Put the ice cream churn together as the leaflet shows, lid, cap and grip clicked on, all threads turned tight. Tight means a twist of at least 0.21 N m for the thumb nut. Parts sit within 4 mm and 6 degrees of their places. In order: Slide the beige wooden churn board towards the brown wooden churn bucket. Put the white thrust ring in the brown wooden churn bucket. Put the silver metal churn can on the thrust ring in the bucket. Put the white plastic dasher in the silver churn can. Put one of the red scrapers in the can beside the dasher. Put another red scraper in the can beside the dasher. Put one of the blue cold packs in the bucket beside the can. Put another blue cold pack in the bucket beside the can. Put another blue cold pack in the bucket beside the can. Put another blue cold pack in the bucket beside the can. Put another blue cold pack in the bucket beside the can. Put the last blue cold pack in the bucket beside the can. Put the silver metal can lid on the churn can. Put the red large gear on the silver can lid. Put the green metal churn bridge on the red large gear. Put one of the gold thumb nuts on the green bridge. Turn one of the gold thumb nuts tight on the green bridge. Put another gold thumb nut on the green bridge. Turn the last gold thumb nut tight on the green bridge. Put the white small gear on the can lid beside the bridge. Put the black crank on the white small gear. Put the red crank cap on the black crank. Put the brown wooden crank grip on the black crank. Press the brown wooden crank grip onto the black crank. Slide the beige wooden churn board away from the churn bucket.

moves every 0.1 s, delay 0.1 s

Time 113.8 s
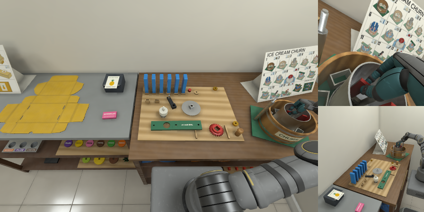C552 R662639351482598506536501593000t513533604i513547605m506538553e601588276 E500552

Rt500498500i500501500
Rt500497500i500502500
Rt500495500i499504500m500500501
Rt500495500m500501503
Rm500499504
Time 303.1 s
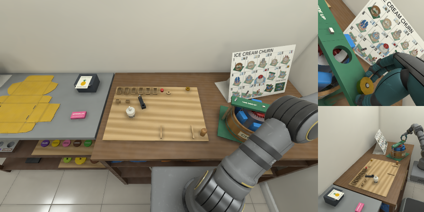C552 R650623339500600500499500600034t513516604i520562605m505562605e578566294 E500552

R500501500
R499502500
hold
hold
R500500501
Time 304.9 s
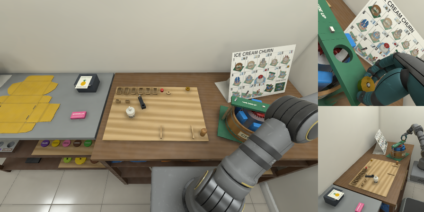C552 R650624339500600500499500600022t513522604i520556605m505556605e578566294 E500552

R500499501501521501500e482490504
R500499501500523500500
R500499501500524500500
R501499501500523500500
R501499501500524500500
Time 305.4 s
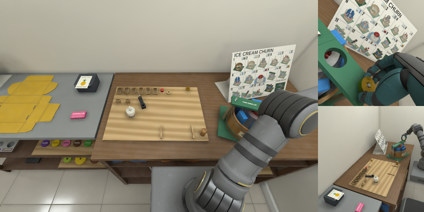C552 R650624339499600500523500597021t511522604i520556605m503555605e572562295 E500552

R501499501499524500500
R501499501499524499500
R501499501500523499500t509533485m501484493
R501499500500518499500
R502498500500514500500
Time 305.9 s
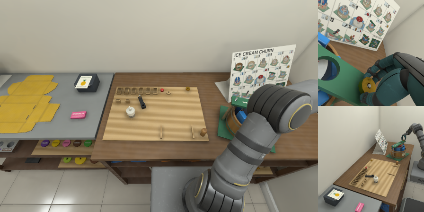C552 R650624339500600500558500582020t507522604i520555605m504556605e564558296 E500552

R502499500500510500500t512533485
R501499500500509500500
R501499500500508500500
R501499500499509500500t514533485i497484494
R501499500499509500500
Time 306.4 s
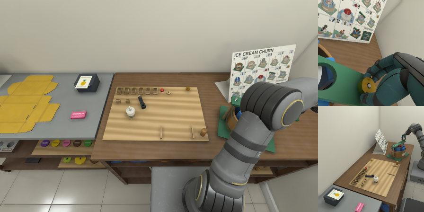C552 R650624339500600501570500571020t507522604i521555605m505556605e561558297 E500552

R501499500500509500500
R501499500500508500500
R501499500500508500500t515534484
R500500500500499500500
hold
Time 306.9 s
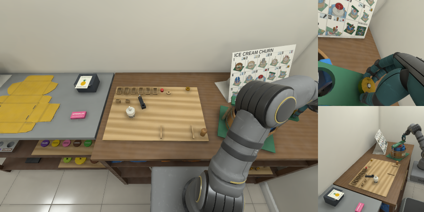C552 R650624339499600500578500563020t508522604i521554605m505556605e558558299 E500552

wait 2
Rt515534484i496483494m499483492
Rt513528489i497486495m500486494
Rt505511497i498495498m500495498
Rt498500500i500501500m501500500
Rt498499500m500501500
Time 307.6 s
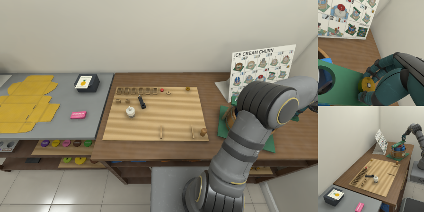C552 R650624339500600501575500566021t511522604i522555605m505556605e559558298 E500552

Rt499499500i500502500m500501500
Rt500499500i500502500m500502500
Rt501495500i500505500m500505500
Rt503491500i499510500m500510500
Rt503493500i499507500m500511500
Rt503497500i499504500m501509499
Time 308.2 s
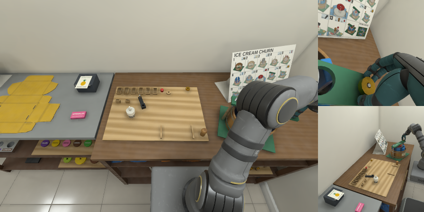C552 R650624339499600501576500565034t510516604i522562605m505562605e559558298 E500552

R500499501m501506499
R500492501i499500500m501500500
R499485502m500496500
R489480510500498500500m500495501
R476481520500495500500
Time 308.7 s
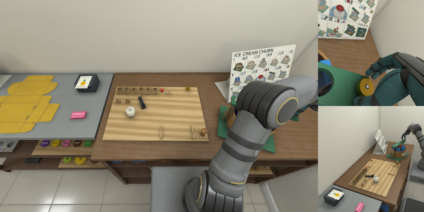C552 R650622339500600501576500565043t512513604i520566605m506570605e559558298 E500552

R463486531500493500500
R455493537500491500500
R451498541500490500500
R450499542500490500500e476497501
R451500542500490500500
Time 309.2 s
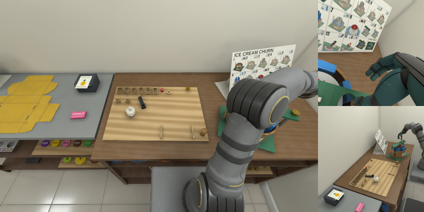C552 R637616349500600501570500572041t513513604i520566605m506566606e550554296 E500552

R451500542499490500500
R451500542499490500500
R451500541500490501500
R450500541500490501500
R451500542500490500500
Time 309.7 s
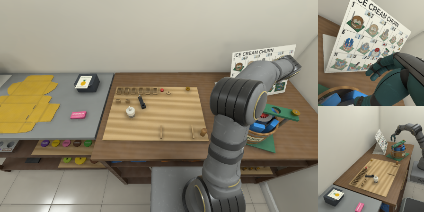C552 R613616369500600500557500582041t513513604i520566605m506566606e541555297 E500552

R451500542500490500500
R451500542500490500500
R451502541500490500500e485512514
R451504541500491500500
R453513540501491500500
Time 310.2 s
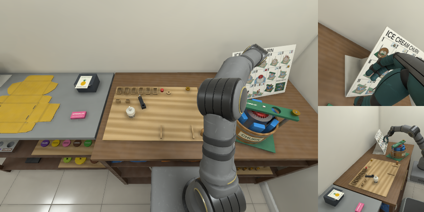C552 R592616387500600500544500590041t513513604i520566605m506566606e535558302 E500552

R455522538501491500500
R460533534501492500500
R462539531500492501500
R464543530500493501500
R465544529500493500500
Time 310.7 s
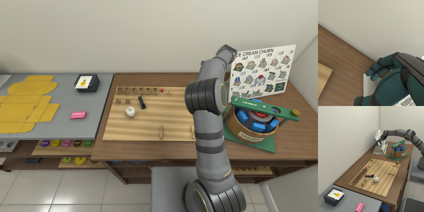C552 R574625402500600500533500594041t513513604i520566605m506566606e531566309 E500552

R465545530501493500500
R466545529501493500500
R467545529501493500500
R468544527500493500500
R477537520
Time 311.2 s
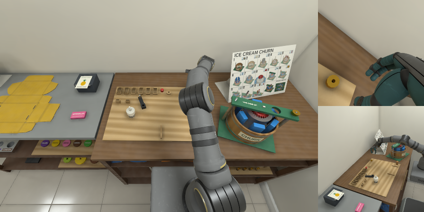C552 R557646416500600499522501598041t513513604i520566605m506566606e529580318 E500552

R488528511e499524509
R497516504501499501500e499512503
hold
hold
hold
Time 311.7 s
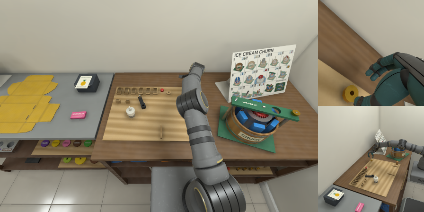C552 R551658421500600499518501598041t513513604i520566605m506566606e529590322 E500552

hold
hold
hold
R501499499
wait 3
R500507498m500499500
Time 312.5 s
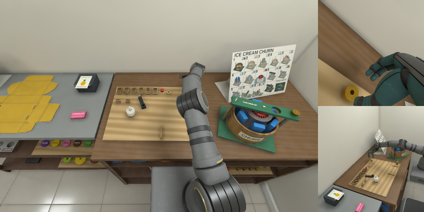C552 R551658421500600500518500598041t513513604i520566605m506566606e529589322 E500552

R499514496t500501500
R498519496500499499500
R499519497
R500518499
R501517499
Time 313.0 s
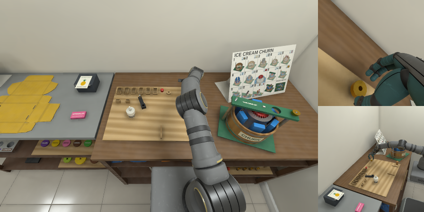C552 R550663420500600500517500599040t513513604i520566605m506565606e529590323 E500552

R500511500
hold
R500501500
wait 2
Rt500505500i500495500m500494500
Rt500511500i500489500m500488500
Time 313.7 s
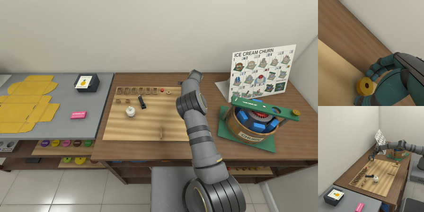C552 R550668420501600500517500599040t513513604i520566605m506565606e529593323 E500552

Rt500511500i500488500
Rt500504499i500498500m500498499
Rt501510498i499498499m499497498
Rt502517495i499494498m499493497
R501497500t502517495i499492498m499492497
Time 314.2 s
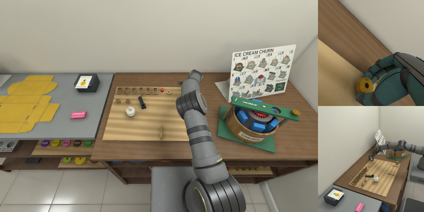C552 R550668420501600500517500599025t513521604i520558605m506558605e529593323 E500552

R501492500t501518495i499490498m500490497
R501486500t501517495i499489497m500490496
R500484499
R500486500
R500491500
